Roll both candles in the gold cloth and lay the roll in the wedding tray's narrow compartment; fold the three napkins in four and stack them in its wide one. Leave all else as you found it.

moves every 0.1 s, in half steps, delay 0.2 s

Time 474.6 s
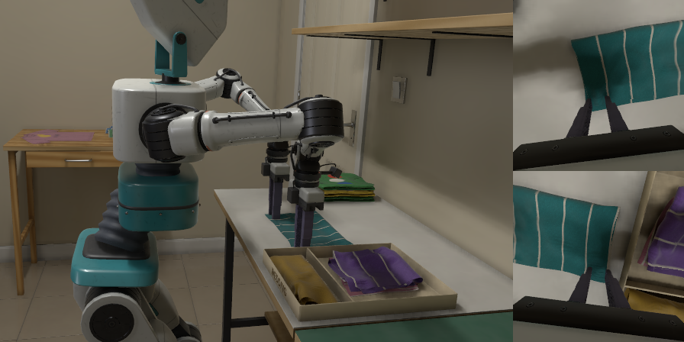C513 R530628564500600500527500404032e527534493 L516628632500600500521500402032e474531687

R498458501 L503462501
R496462502499500498503 L506462499498498501503
R494472511501500493500 L527470497
R489482520502502490504 L550480496501500502504
R490488526503502488500 L560486492
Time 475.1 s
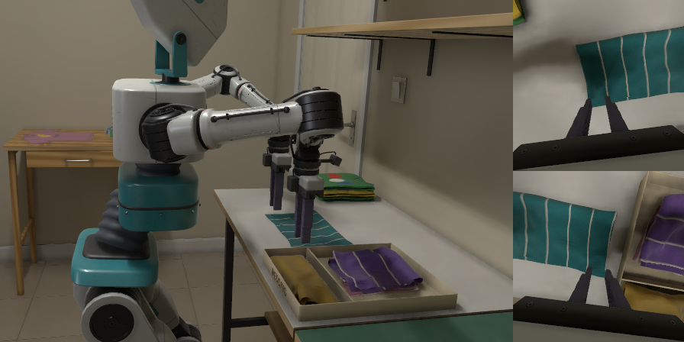C513 R530620564501600500527500404032e526530492 L517620632500600499522500403032e472529688

R490490526503502488506 L561486491500500500505
R488488527503502486500 L561484491e531494467
R490486526503504486500 L560484493
R489488524503502488500 L560484493
R489490529503502488500 L558488488
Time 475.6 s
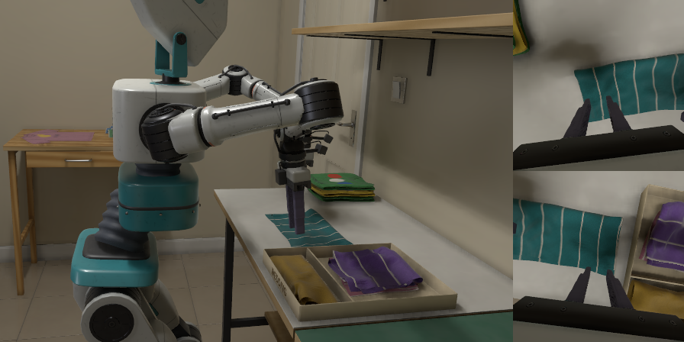C513 R527616572515599503524499403038e526525499 L535615630499600500522500402038e482528678

R490496542504502485500e499484548 L556494469
R491502554504502485503 L553504451501500497503
R491504560504502485500 L551508443
R491504560505502487500 L549508442
R493508553503500492500 L535512445e530510443
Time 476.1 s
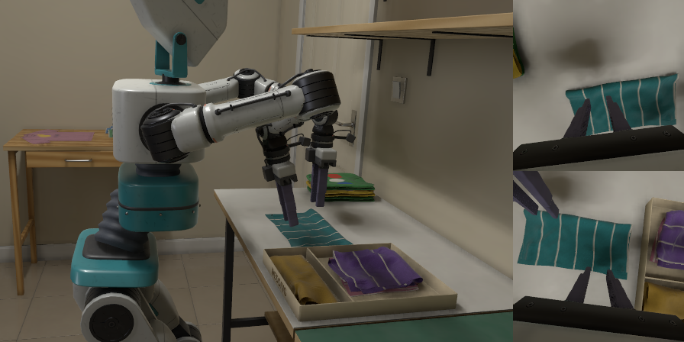C513 R524615582527596505522499403038e526522509 L548614622499600500522500402038e490530668

R497512547501500497500 L522516451e523508453
R498512545 L516518456e519510459
R498512540 L513516459
R498508525 L508510473
hold
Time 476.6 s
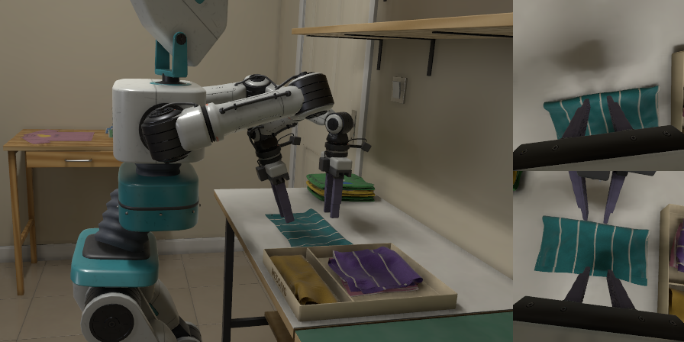C513 R523617596531595506521500402041e525524525 L556618608499600500522500402041e498533653

L500500500
hold
hold
hold
R502508499500498500500 L499516503500498500500
R504514500500494500500 L496532506500496500500
